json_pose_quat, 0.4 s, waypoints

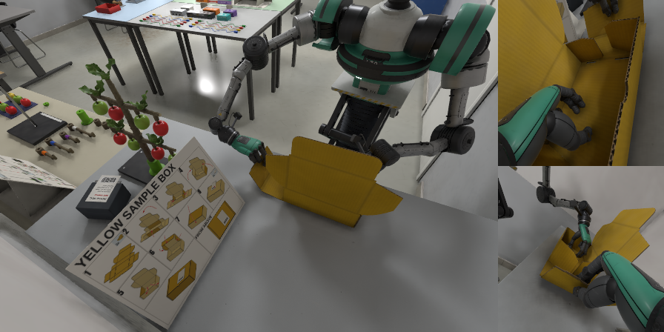R 526 -180 840, -8 49 -87, -9 86 50, 0, tips 15 39 124, 25 50 126, 6 51 124, -10 40 59, -21 40 53. L 487 93 796, 0 0 -100, -82 57 0, 36, tips 17 -26 123, 24 -80 125, 6 -75 124, -9 -41 65, -21 -40 59. Base. Camera 1005 168 1497, -49 -44 -75, -61 79 -6
{"right": {"position": [0.526, -0.180, 0.840], "rotation": [0.026, 0.054, -0.965, -0.256], "gripper": 0.000, "thumb": [0.015, 0.039, 0.124], "index": [0.025, 0.050, 0.126], "middle": [0.006, 0.051, 0.124], "ring": [-0.010, 0.040, 0.059], "little": [-0.021, 0.040, 0.053]}, "left": {"position": [0.487, 0.093, 0.796], "rotation": [0.001, 0.461, -0.887, 0.002], "gripper": 0.036, "thumb": [0.017, -0.026, 0.123], "index": [0.024, -0.080, 0.125], "middle": [0.006, -0.075, 0.124], "ring": [-0.009, -0.041, 0.065], "little": [-0.021, -0.040, 0.059]}, "base": [0.000, 0.000, 0.000]}

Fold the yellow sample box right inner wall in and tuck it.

{"right": {"position": [0.522, -0.142, 0.889], "rotation": [0.015, 0.055, -0.990, -0.126], "gripper": 0.001, "thumb": [0.021, 0.078, 0.100], "index": [0.016, 0.027, 0.114], "middle": [0.004, 0.034, 0.114], "ring": [-0.010, 0.041, 0.057], "little": [-0.021, 0.040, 0.052]}, "left": {"position": [0.482, 0.097, 0.777], "rotation": [0.009, 0.460, -0.888, -0.016], "gripper": 0.045, "thumb": [0.015, -0.017, 0.125], "index": [0.024, -0.077, 0.125], "middle": [0.006, -0.077, 0.125], "little": [-0.022, -0.040, 0.058]}}
